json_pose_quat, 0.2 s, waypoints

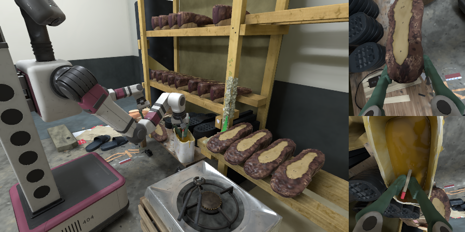R 517 -277 74, 23 4 -97, -61 78 -11, 6. L 574 75 37, 6 -55 -83, -96 21 -21, 67. Camera -128 -866 558, 65 65 -40, 70 -71 -2
{"right": {"position": [0.517, -0.277, 0.074], "rotation": [0.114, -0.330, 0.937, -0.019], "gripper": 0.006}, "left": {"position": [0.574, 0.075, 0.037], "rotation": [0.150, 0.576, -0.764, 0.249], "gripper": 0.067}}

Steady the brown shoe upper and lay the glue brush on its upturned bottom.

{"right": {"position": [0.520, -0.274, 0.089], "rotation": [0.131, -0.344, 0.930, -0.011], "gripper": 0.000}, "left": {"position": [0.575, 0.075, 0.037], "rotation": [0.151, 0.580, -0.760, 0.252], "gripper": 0.057}}
